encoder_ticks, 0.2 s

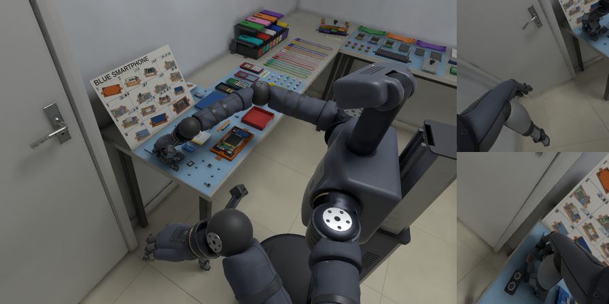R joints 90 11 -98 73 57 -68 72, 667 4 7, 0 0 -100, 100 -2 0, 9, tips 17 30 107, 18 63 108, 6 44 74, -10 40 66, -22 39 60. L joints 85 100 -47 127 96 -87 29, 365 405 219, 0 0 -100, -100 0 0, 96, tips 15 12 123, 21 -106 124, 4 -106 125, -13 -107 122, -28 -104 102. Torso joints 541. Base. Camera 203 635 800, 23 -68 -69, -93 -37 7
3075,2176,938,2878,2698,1272,2869,9,17,30,107,18,63,108,6,44,74,-10,40,66,-22,39,60,3012,3190,1512,3489,3143,1061,2377,96,15,12,123,21,-106,124,4,-106,125,-13,-107,122,-28,-104,102,541,0,0,2048

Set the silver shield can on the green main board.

3075,2176,938,2879,2697,1272,2869,5,17,31,105,18,58,106,6,44,71,-10,40,63,-21,39,58,3012,3189,1512,3489,3143,1060,2377,96,15,12,123,21,-106,124,4,-106,125,-13,-107,122,-28,-104,102,541,0,0,2048
